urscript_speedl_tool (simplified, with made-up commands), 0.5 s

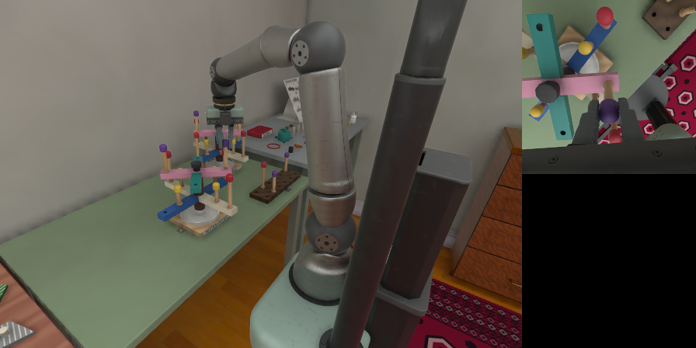R -103 332 845, 1 100 0, 98 -1 20, 21. Base. Camera 618, 2 46 89, 100 -4 0

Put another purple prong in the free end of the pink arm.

speedl(in_tool([0.000, 0.000, 0.012, 0.00, 0.00, 0.00]), a=5)
rq_move(254)
set_base([0.000, 0.000, 0.000])
